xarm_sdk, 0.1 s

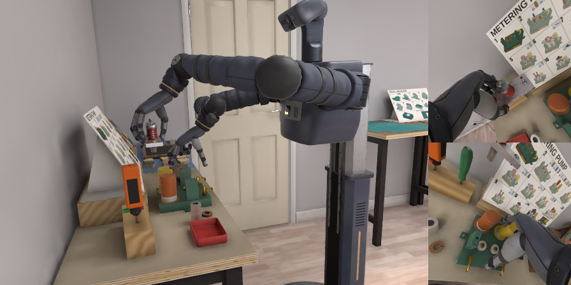R 507 -28 143, 0 -1 -100, 98 -19 0, 96, tips 16 -10 124, 23 105 124, 6 103 125, -10 40 66, -21 39 59. L 625 106 273, 0 0 -100, -100 -1 0, 38, tips 16 -21 124, 21 -74 126, 4 -74 126, -12 -74 122, -28 -70 109. Base. Camera 644 990 426, -22 -95 -20, -97 23 -5
right.set_servo_cartesian([506.8, -28.3, 142.7, 179.9, 0.4, 79.0])
right.set_gripper_position(850)
right.move_thumb(15.8, -10.5, 123.6)
right.move_index(23.1, 105.5, 124.3)
right.move_middle(6.0, 103.5, 125.4)
right.move_ring(-9.9, 40.4, 66.3)
right.move_little(-21.5, 38.8, 59.5)
left.set_servo_cartesian([625.1, 106.1, 272.6, -179.9, -0.2, -89.3])
left.set_gripper_position(338)
left.move_thumb(15.5, -20.5, 124.5)
left.move_index(20.7, -73.6, 125.6)
left.move_middle(4.1, -73.8, 125.5)
left.move_ring(-12.1, -73.6, 122.2)
left.move_little(-27.9, -69.8, 109.1)
base.move(0.0, 0.0, 0.0)

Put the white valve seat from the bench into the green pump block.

right.set_servo_cartesian([506.2, -28.8, 142.8, 179.9, 0.4, 79.0])
right.move_thumb(14.9, -12.4, 122.4)
right.move_index(23.6, 105.8, 124.3)
right.move_middle(6.2, 106.7, 124.9)
right.move_ring(-9.9, 40.5, 65.9)
right.move_little(-21.2, 38.8, 59.6)
left.set_servo_cartesian([624.4, 106.1, 274.7, -179.9, -0.2, -89.3])
left.set_gripper_position(206)
left.move_thumb(17.0, -50.7, 115.4)
left.move_index(20.2, -55.7, 121.5)
left.move_middle(4.4, -64.1, 122.6)
left.move_ring(-11.6, -68.0, 121.2)
left.move_little(-27.8, -69.7, 109.1)
